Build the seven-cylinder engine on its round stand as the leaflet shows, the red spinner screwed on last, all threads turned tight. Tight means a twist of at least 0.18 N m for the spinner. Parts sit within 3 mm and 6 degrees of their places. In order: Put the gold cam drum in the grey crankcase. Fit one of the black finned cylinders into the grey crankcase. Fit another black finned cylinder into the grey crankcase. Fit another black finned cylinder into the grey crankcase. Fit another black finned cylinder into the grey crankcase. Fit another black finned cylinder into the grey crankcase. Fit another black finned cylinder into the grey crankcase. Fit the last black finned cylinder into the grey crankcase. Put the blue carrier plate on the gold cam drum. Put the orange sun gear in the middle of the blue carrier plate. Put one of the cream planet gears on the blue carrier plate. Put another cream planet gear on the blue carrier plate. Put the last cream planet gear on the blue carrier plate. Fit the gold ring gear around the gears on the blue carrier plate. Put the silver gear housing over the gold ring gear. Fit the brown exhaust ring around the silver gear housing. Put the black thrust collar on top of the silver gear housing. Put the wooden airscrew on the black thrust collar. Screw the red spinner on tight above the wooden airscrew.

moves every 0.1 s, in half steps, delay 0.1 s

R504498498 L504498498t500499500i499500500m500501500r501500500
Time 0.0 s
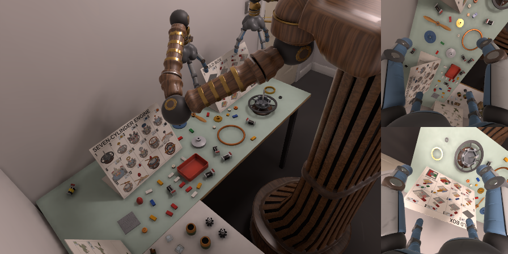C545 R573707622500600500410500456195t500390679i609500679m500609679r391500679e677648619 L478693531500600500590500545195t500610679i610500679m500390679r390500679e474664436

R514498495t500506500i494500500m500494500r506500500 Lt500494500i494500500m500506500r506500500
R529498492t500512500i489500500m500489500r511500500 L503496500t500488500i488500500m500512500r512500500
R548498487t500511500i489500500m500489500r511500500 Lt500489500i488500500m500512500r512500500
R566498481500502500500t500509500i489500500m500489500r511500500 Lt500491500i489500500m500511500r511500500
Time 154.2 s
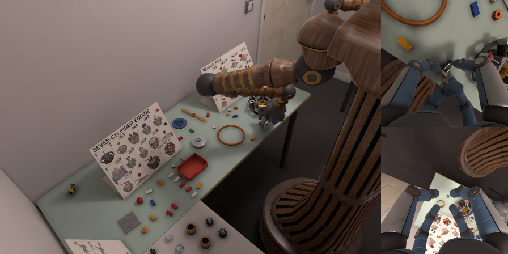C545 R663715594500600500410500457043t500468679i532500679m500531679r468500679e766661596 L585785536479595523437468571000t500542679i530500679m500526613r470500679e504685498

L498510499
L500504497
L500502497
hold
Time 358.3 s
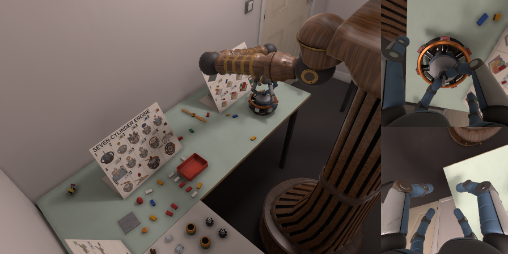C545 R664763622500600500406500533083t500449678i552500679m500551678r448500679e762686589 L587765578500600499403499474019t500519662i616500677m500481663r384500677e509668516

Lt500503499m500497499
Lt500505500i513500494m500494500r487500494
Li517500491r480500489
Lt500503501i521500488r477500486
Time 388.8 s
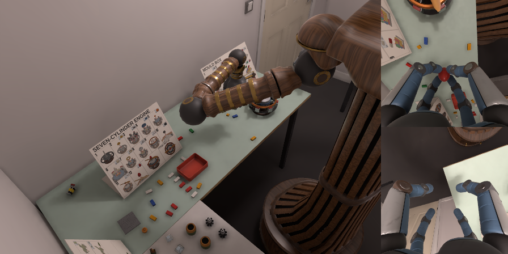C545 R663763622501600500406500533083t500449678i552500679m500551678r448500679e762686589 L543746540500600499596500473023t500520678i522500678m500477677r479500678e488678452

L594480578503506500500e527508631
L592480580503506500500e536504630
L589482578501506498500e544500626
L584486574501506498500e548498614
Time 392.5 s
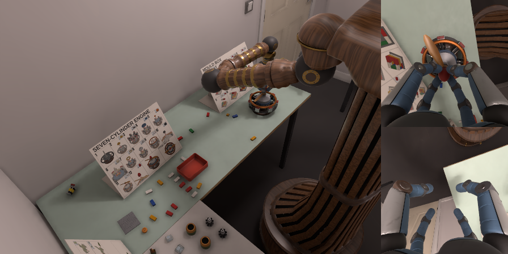C545 R664763622500600500406500533083t500449678i552500679m500551678r448500679e762686589 L588754578500600500593500464023t500520678i522500678m500478677r479501678e510686507

hold
L497504498500524500500
L497504498500552500500
L497504498502574501500e493468512
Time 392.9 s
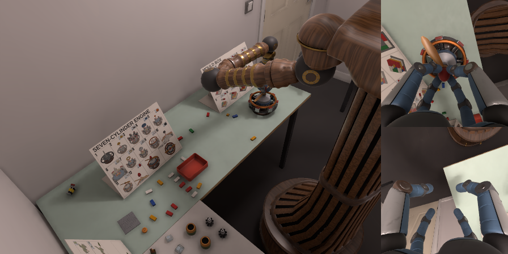C545 R664763622500600500406500533083t500449678i552500679m500551678r448500679e762686589 L588754578501600500588499453023t500520678i522500678m500478677r479501678e510684508

L497504498502590501500
L497504498499596502500e494454521
L497504498499598502500
L497504498500598500500e493460512
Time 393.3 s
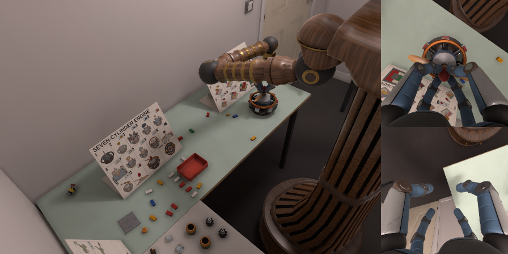C545 R664763622500600500406500533083t500449678i552500679m500551678r448500679e762686589 L587754578500600500539500408023t500520678i522500678m500478677r479501678e508676511

L497504498500598500500
L498504496500598500500e499460517
L500504497500598500500
L500504497500598500500
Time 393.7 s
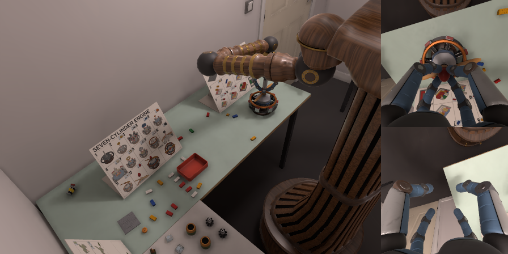C545 R664763622500600500406500533083t500449678i552500679m500551678r448500679e762686589 L587755578500600500466500406023t500520678i522500678m500478677r479501678e507667514

L500504497500598500500e500466513
L500504497500600500500
L500504497500600500500
L500502497500598500500t501487493m500518490r522501487e503468512
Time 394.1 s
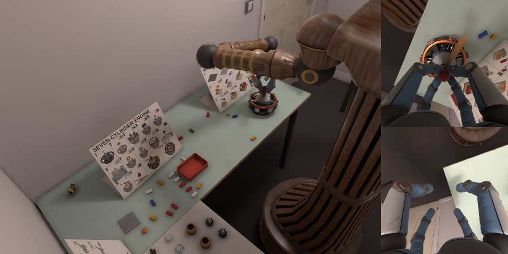C545 R664763622500600500406500533083t500449678i552500679m500551678r448500679e762686589 L587755578500600500411500454023t500520678i521500678m500478677r479501679e507659516

L500502497500598500500
L500504497500598500500
L501502496500598500500e504472511
L499502494500598500500
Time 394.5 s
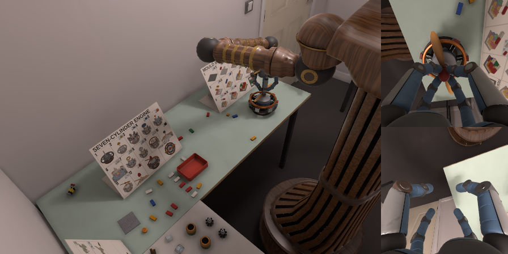C545 R664763622500600500406500533083t500449678i552500679m500551678r448500679e762686589 L587755578500600500404500526023t500520678i521500678m500478677r479501678e507653519

L499502494500596500500
L499502494500594500500e505478509
L499502494500594500500
L499502494500594500500e509478512
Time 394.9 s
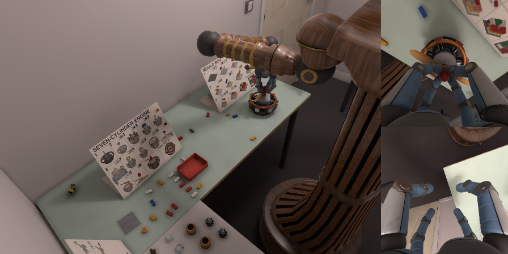C545 R664763622500600500406500533083t500449678i552500679m500551678r448500679e762686589 L587755578500600501445499584023t500520678i521500678m500478677r479501678e508647521

L499502494500594500500
L499502494500594500500
L499502494500594500500e510486510
L499502494500594500500
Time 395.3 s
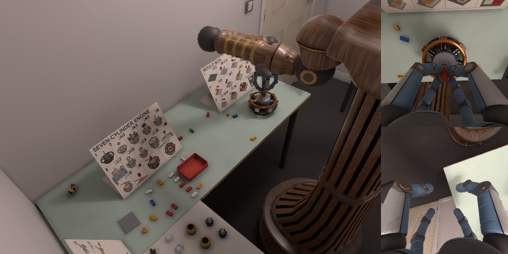C545 R664762622500600500406500533083t500449678i552500679m500551678r448500679e762686589 L587755578500600501522499597023t500521678i521500678m500478677r479501678e510641523

L499502494500586500500e508488509
L498502493500572500500
L497502495500550500500
L497502495499524502500
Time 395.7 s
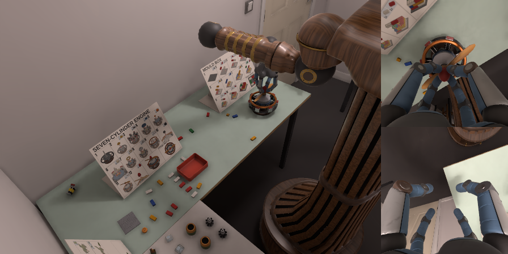C545 R664763622500600500406500533083t500449678i552500679m500551678r448500679e762686589 L588755578500600501567499575023t500521678i521500678m500478677r479501678e510639524

hold
hold
Lt500489495i482499491m500514493r518500491
L497502495500498500500t500496498i493500497m500506498r507500497
Lt500501500i501500500m500499500r499500500
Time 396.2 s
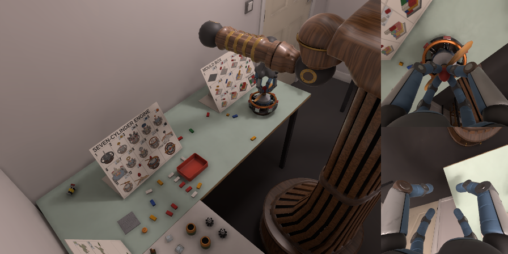C545 R664763622500600500406500533083t500449678i552500679m500551678r448500679e762686589 L588755578500600500571500570023t500521678i521500678m500478677r479501678e511638524

L497502495500494500500m500499500
L498502496500472500500t500501500i502499500m500498500r498500500e500506500
L498502496500448500500t500502500i502499500m500497500r498500500
L498500496500428500500t500503500i503499500r497500500e500512500
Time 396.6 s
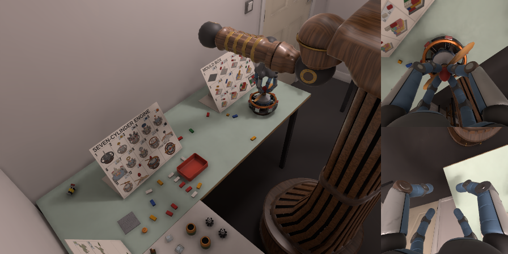C545 R664763622500600500406500533083t500449678i552500679m500551678r448500679e762686589 L587755578500600501559499580028t500523679i524500679m500476678r477501679e510640523

L500500497500412500500t500502499m500499500
L500498497500404500500
L500498497500404500500m500501500e495524493
L500498497500404500500r499500500e497520495
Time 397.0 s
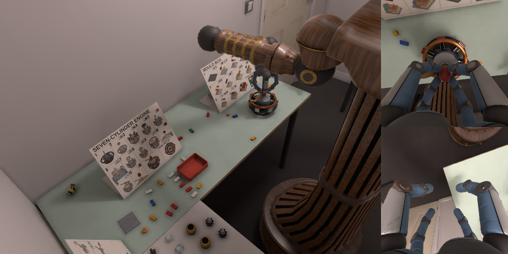C545 R664762622500600500406500533083t500449678i552500679m500551678r448500679e762686589 L587755578500600500505500600032t500526678i526500679m500474678r474501679e509643522

L500500497500404500500t500501501i501500500m500499501e497520495
L500500497500404500500t500502501m500498501r498499500
L500500497500406500500e496528492
L500500497500406500500i501500500e496526492
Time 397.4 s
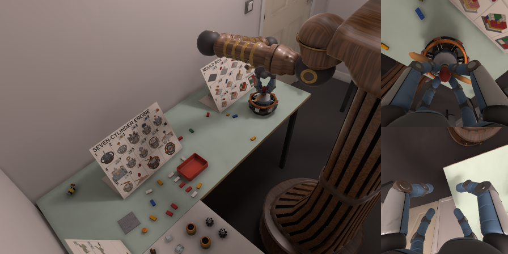C545 R664763622500600500406500533083t500449678i552500679m500551678r448500679e762686589 L587755578500600500430500571034t500527679i527500679m500474678r473501679e508649520

L500498497500404500500m500499500
L501500496500404500500e498528493
L500498497500404500500
L500500497500404500500e501526496
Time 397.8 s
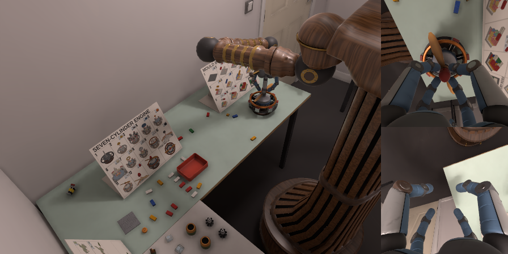C545 R664763622500600500406500533083t500449678i552500679m500551678r448500679e762686589 L587755578500600500401500515035t500528679i528500679m500473679r472500679e507653518

L500500497500404500500
L500498497500404500500
L500498497500406500500e500532490
L500500497500406500500
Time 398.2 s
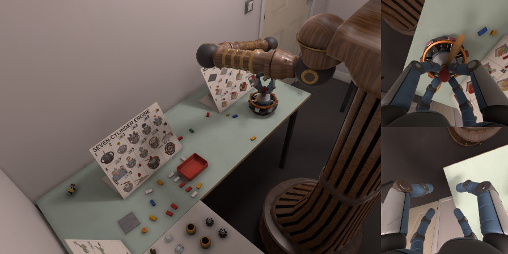C545 R664763622500600500406500533083t500449678i552500679m500551678r448500679e762686589 L587755578500600500417500444035t500528679i528500679m500473679r472500679e507660516

L500500497500404500500e503532492
L500500497500404500500
L498498499502404501500
L500500497500404500500e504538488
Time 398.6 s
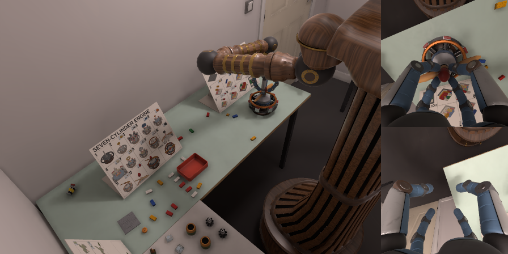C545 R664763622500600500406500533083t500449678i552500679m500551678r448500679e762686589 L587755578500600500476500403035t500528679i528500679m500473679r472500679e507667514

L500498497500404500500
L500498497500406500500e507536491
L501500496502406501500
L500500497502402501500e510544487
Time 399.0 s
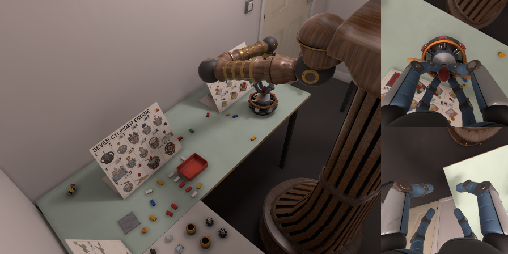C545 R664763622500600500406500533083t500449678i552500679m500551678r448500679e762686589 L587755578500600500547500412035t500528679i528500679m500473679r472500679e508675511

L500500497501400498500
L500498497500400500500e514546486
L500498497500400500500
L500500497500412500500e516540490
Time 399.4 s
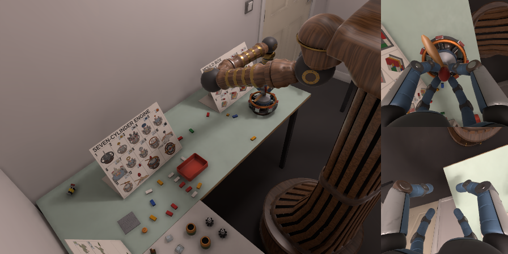C545 R664762622500600500406500533083t500449678i552500679m500551678r448500679e762686589 L587755578501600500595499469035t500528679i528500679m500473679r472500679e510686507

L500500497502430501500
L500498497502456501500
L500500497500482500500
L500500497
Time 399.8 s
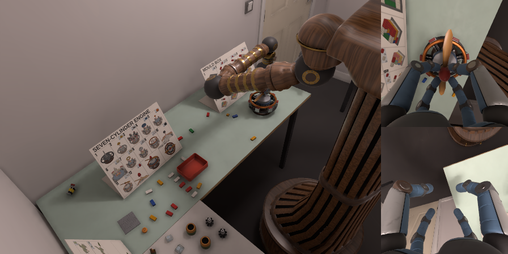C545 R664763622500600500406500533083t500449678i552500679m500551678r448500679e762686589 L587755578500600500598500522035t500528679i528500679m500473679r472500679e513693505

hold
Lt500499500r501500500
Lt500495500i495500500m500504500r505500500
hold
L500498497500502500500t500495500i495500500m500504500r505500500
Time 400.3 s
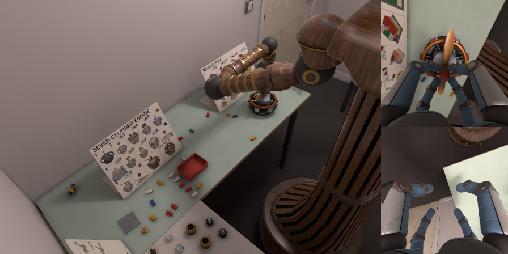C545 R664763622500600500406500533083t500449678i552500679m500551678r448500679e762686589 L587755578500600500597500523031t500525679i526500679m500474679r474500679e513694505

L500498497500504500500t500495500i495500500m500505500r506500500
L500500497500518500500t500500499i495500500m500505500r505500500
L500500497502540501500i500500499m500505500r501500499e493476509
L500500497502564501500t500494498i494501497m500505498r506500497
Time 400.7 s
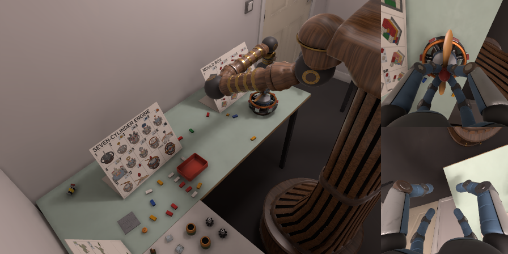C545 R664763622500600500406500533083t500449678i552500679m500551678r448500679e762686589 L587755578500600500599500517025t500522680i523499680m500478679r478500680e513693505

L500500497500586500500t500488495i486501492m500512493r514499492e485454516
L500500497498598499500t500483492i478501488m501519488r522499488
L500498497500600500500t500484491i477501487m500521487r522499487e486452517
L498498496500598500500
